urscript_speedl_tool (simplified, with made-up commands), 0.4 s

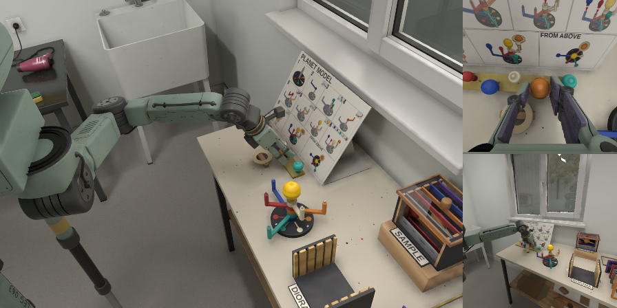R 65 749 832, 47 86 20, 39 0 -92, 37. Base. Camera 801, -8 66 74, 99 11 0

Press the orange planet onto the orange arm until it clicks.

speedl(in_tool([0.058, 0.123, -0.081, -0.07, 0.00, 0.12]), a=5)
rq_move(194)
set_base([0.000, 0.000, 0.000])
